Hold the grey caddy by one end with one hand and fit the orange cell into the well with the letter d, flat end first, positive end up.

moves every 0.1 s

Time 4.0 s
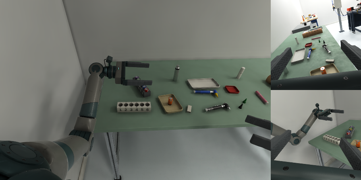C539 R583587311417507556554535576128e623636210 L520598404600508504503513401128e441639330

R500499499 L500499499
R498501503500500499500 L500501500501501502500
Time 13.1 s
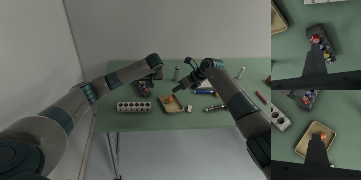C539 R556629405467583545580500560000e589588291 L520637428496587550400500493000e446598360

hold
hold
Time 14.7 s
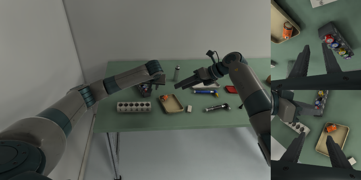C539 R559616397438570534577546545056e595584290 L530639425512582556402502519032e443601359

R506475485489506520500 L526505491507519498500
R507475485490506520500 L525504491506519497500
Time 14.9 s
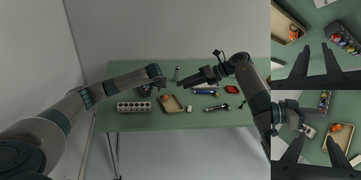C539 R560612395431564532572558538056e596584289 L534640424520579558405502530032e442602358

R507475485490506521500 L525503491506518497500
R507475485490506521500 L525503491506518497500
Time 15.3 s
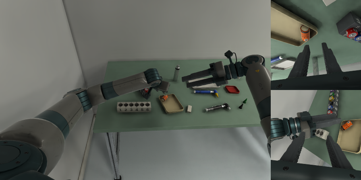C539 R563604391419550531557578525056e599585287 L543642421534574557413501550032e440604357

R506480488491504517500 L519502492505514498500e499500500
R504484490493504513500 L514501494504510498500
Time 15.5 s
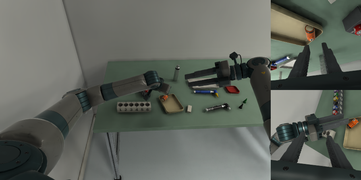C539 R564600389414542530549585519056e600586286 L546643420540572556418500558032e439604357

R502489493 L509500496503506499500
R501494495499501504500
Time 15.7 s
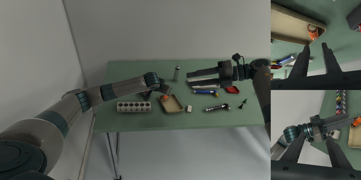C539 R564598388413538531544588515056e601588285 L548643419543571556421500561032e438604357

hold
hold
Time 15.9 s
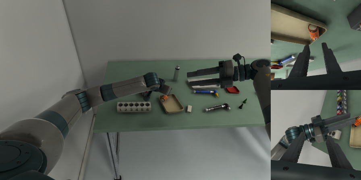C539 R565598388412537531543589515056e601588285 L549643419544571556421500562032e438604357

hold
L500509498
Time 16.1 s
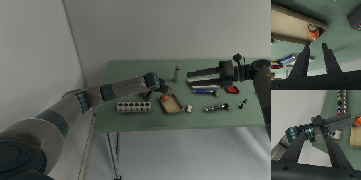C539 R565598388412537531543589515056e601588285 L549643419544571556421500562032e438604357

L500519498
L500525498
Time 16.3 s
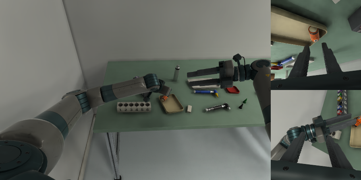C539 R565598388412537531543589516056e601588285 L549646419544571556421500562032e438606356

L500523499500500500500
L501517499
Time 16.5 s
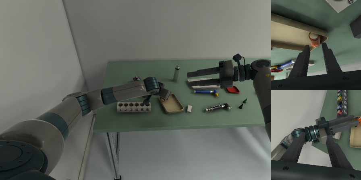C539 R565598388412537531543589516056e601588285 L549650419544571556421500562032e438608355

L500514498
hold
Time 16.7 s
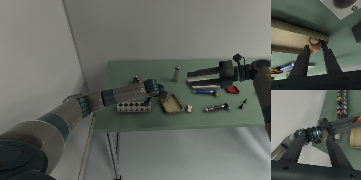C539 R565598388412537531543589516056e601588285 L549653419544571556421500562032e439609354

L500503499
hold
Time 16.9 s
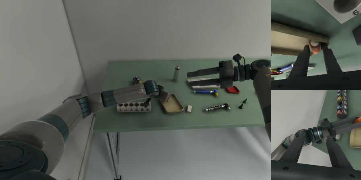C539 R565598388412537531543589516056e601588285 L549654419544571556421500562032e439609354

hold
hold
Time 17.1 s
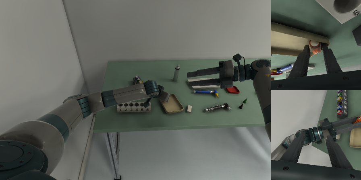C539 R565598388412537531543589516056e601588285 L549654419544571556421500562032e439610354

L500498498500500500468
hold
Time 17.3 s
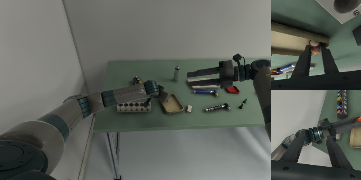C539 R565598388412537531543589516056e601588285 L549654419544571556421500562025e439610354

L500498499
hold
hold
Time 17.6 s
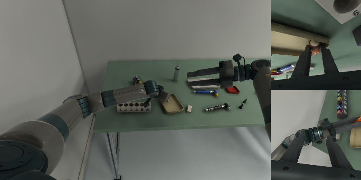C539 R565598388412537531543589516056e601588285 L549654419544571556421500562024e439609354

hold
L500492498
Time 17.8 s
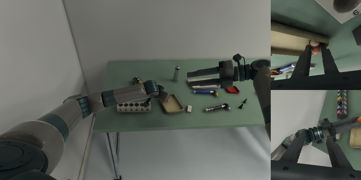C539 R565598388412537531543589516056e601588285 L549654419544571556421500562024e439609354

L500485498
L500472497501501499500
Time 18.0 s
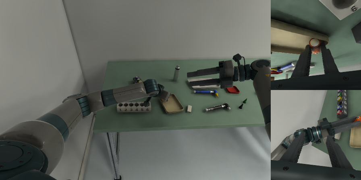C539 R565598388412537531543589516056e601588285 L549652419544571556421500562024e438609354

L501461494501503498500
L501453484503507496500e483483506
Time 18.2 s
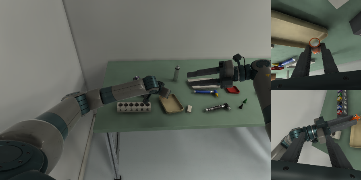C539 R565598388412537531543589516056e601588285 L549645418546570555423501563024e437607355

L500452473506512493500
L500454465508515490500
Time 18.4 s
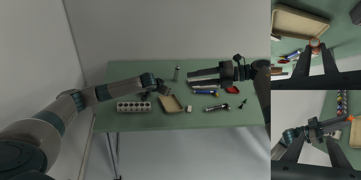C539 R565598388412537531543589516056e601588285 L549637414552565554427501569024e433604356

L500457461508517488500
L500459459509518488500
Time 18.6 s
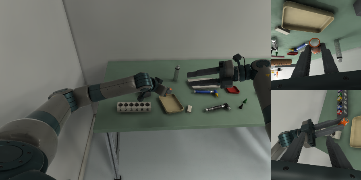C539 R565598388412537531543589516056e601588285 L549630407562559552435503576024e426603355

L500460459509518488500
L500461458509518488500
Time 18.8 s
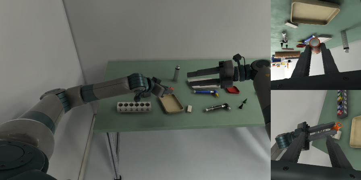C539 R565598388412537531543589516056e601588285 L549623401571552548443502582024e420601353

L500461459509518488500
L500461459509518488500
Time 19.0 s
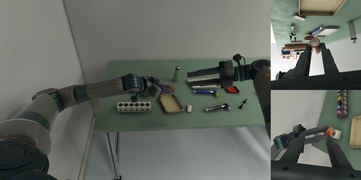C539 R565598388412537531543589516056e601588285 L548617394579544542452502588024e413600352

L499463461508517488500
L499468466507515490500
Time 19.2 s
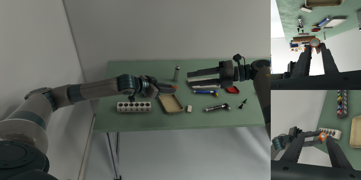C539 R565598388412537531543589516056e601588285 L548610387586536536461500592024e408598350

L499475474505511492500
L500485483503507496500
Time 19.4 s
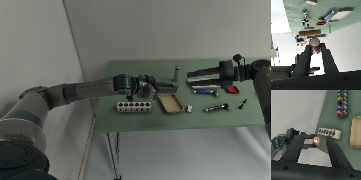C539 R565598388412537531543589516056e602588286 L548607383589532532467499594024e405596350

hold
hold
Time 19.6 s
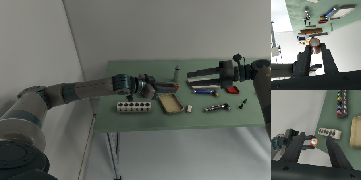C539 R565598388412537531543589516056e601588285 L548606382590531530469499595024e404595349

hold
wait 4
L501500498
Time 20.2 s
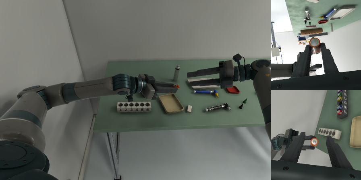C539 R565598388412537531543589516056e601588285 L548606382590531530469499595024e404595349

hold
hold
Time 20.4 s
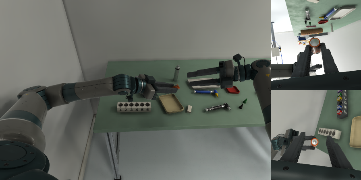C539 R565598388412537531543589516056e601588285 L548606382590531530469499595024e404595349

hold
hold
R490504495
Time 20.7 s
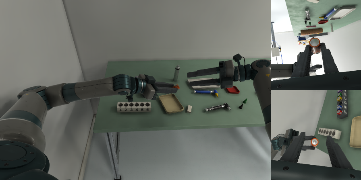C539 R565598388412537531543589516056e601588285 L548606382590531530469499595024e404595349

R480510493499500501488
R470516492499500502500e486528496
